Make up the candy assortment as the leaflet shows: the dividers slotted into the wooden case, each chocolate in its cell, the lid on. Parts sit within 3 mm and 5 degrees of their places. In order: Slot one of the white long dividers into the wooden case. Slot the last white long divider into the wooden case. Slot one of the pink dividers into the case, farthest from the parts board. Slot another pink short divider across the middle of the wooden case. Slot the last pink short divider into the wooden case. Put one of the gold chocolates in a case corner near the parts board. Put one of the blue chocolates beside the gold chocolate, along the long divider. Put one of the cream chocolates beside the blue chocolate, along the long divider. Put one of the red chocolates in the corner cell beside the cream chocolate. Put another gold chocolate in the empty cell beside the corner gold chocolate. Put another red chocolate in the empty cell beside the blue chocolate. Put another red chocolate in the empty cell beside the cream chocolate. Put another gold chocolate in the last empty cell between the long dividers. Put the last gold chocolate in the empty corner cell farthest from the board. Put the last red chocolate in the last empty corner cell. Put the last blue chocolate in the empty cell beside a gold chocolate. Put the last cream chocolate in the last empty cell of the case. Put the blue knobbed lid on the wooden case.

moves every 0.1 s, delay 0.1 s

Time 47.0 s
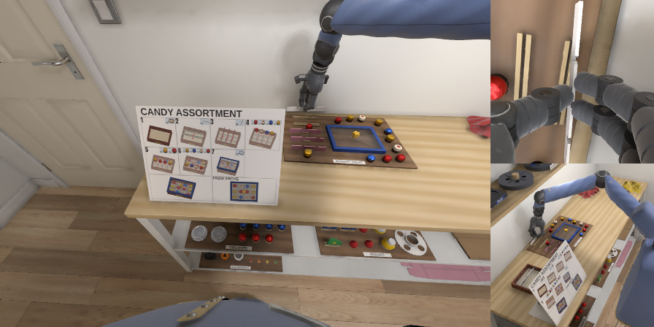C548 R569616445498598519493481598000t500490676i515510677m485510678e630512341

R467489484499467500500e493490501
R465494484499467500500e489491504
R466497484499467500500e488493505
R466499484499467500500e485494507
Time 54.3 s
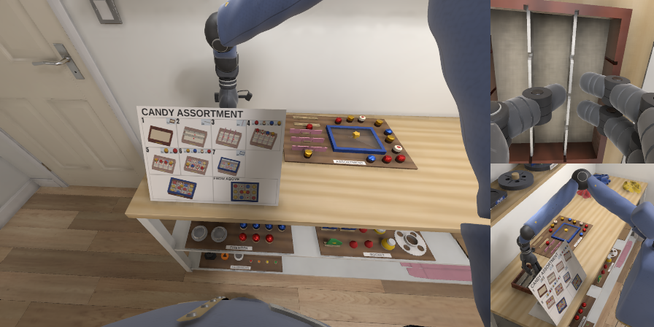C548 R486619406499599490497490401012t500482677i515516677m485516677e564484350

R552481499500501500500e536484486
R559491499499501500500
R561496499499501499500e550506494
R561499499500501499500e552510494
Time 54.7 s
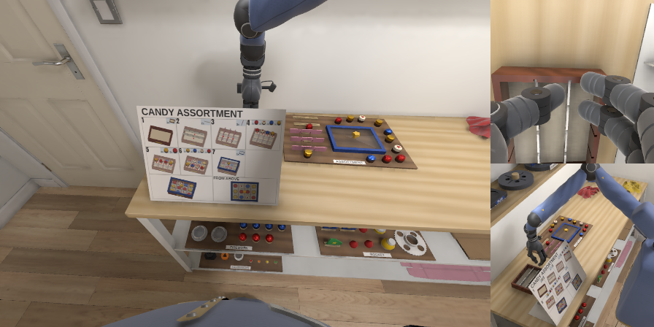C548 R508612406498600490495490401013t500481677i515517678m485517678e580476344

R561499499500501499500e554515493
R560499498e550515491
R560499498500501499500e551519490
R561498499e547515487
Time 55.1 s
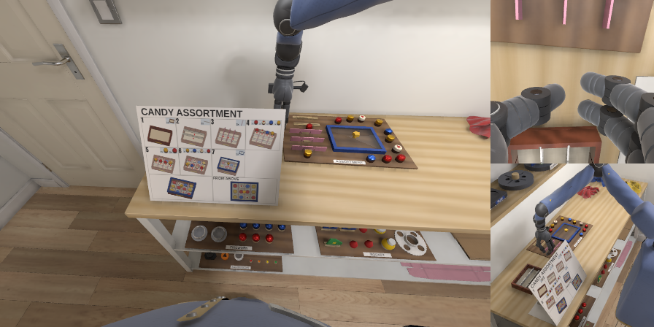C548 R535612405498600491494490401013t500481677i515517678m485517678e604481339

R560500498499501499500e540510485
R551504498e535517490
R540508499500501499500e530521494
R526513499e518517498
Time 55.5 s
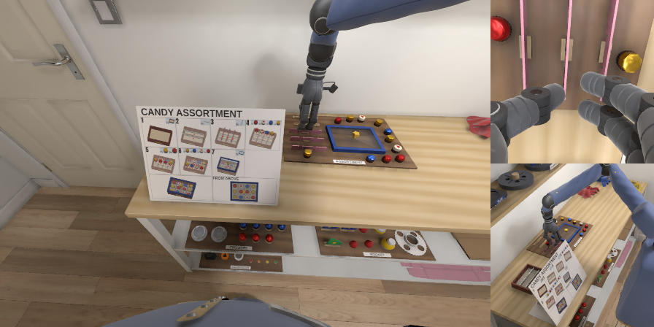C548 R559613405498599490493490401013t500481677i515517678m485517678e623487333

R514513499
R505510499
R501506499
R499502499
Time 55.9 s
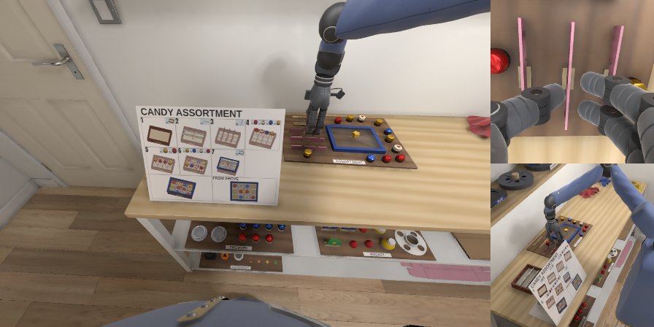C548 R565619405498600490492490401013t500481677i515517678m485517678e629492332

hold
hold
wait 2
R499505500500500499500
R498511500
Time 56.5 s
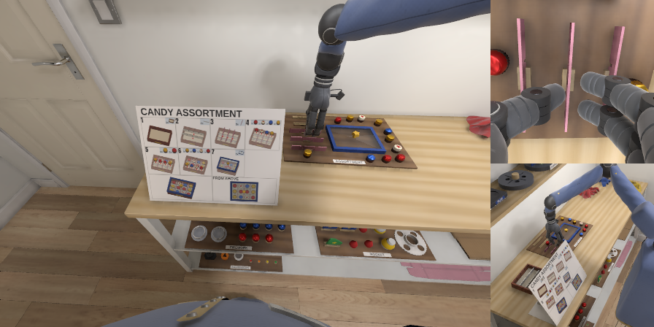C548 R565619405499600490492490401013t500481677i515517678m485517678e629492332

R498514499
R499514499
R499511499
R499508499
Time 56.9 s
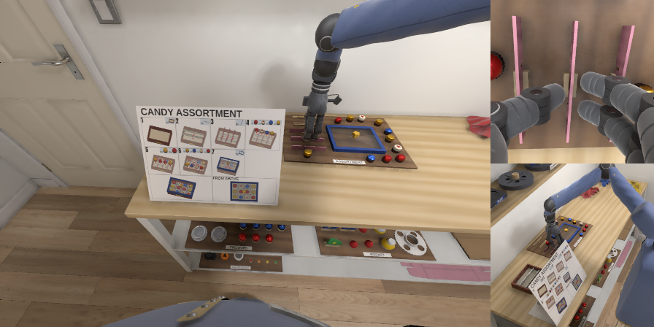C548 R565625405499600490492490401013t500481677i515517678m485517678e629496334

R499504499
hold
hold
hold
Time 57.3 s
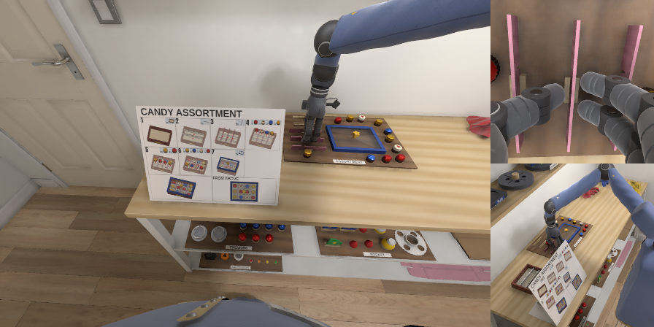C548 R565628405499600490492490401013t500481677i515517678m485517678e629497335

R499499499t500505500i500495500m500494500
hold
Rt500505500i500494500m500494500
Rt500505500i500494500m500494500
Rt500505500i500494500m500495500
